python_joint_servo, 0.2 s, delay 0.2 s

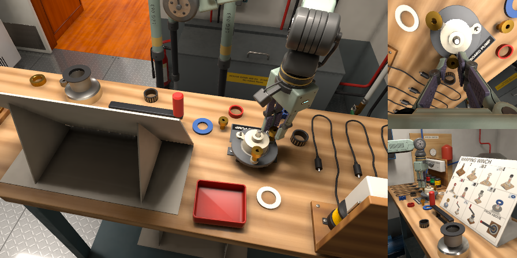R joints -88 110 84 97 69 93 42, 632 304 92, 0 0 -100, -79 -62 0, 22. Torso joints 618. Base. Camera 1083 185 587, -63 -10 -77, -18 98 2
arm.servo_j([-1.538, 1.926, 1.466, 1.689, 1.209, 1.625, 0.727])
arm.gripper.move(0.022)
torso.move(0.618)
base.move(0.000, 0.000, 0.000)

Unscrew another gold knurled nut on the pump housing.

arm.servo_j([-1.537, 1.945, 1.481, 1.687, 1.193, 1.611, 0.357])
arm.gripper.move(0.037)
